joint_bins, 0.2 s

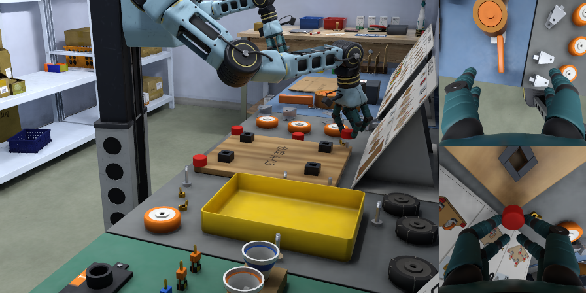R joints 47 10 -43 63 37 -82 -94, 596 -89 912, 19 13 -97, -58 82 0, 29, tips 19 -22 131, 19 23 131, -19 14 129, -19 -13 129. L joints -33 62 35 131 69 -86 107, 382 380 1036, 30 -8 -95, -11 -99 5, 112, tips 19 66 131, 19 -66 131, -19 -66 131, -19 66 131. Torso joints 803. Base. Camera 389 -1394 1316, -12 93 -34, 99 13 -1

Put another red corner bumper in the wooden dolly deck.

126 126 127 120 127 135 126 32 128 128 129 128 128 128 128 129 129 128 127 129 128 128 128 128 128 128 128 255 128 128 128 128 128 128 128 128 128 128 128 128 128 128 128 128
